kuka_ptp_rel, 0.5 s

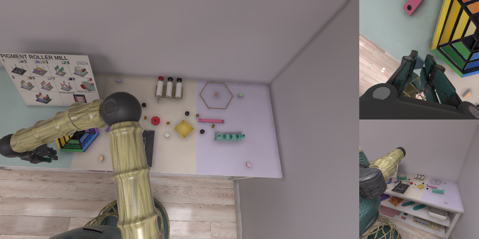R joints 98 -18 69 98 -85 -66 81, 406 388 66, 0 0 -100, 54 -84 0, 18. Torso joints 687. Base. Camera 364 -211 1000, 36 2 -93, 18 -98 5

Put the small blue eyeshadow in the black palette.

PTP_REL {A1 -0.10, A2 2.37, A3 0.72, A4 0.04, A5 0.05, A6 -1.05, A7 -22.41}
GRIP(8.3)
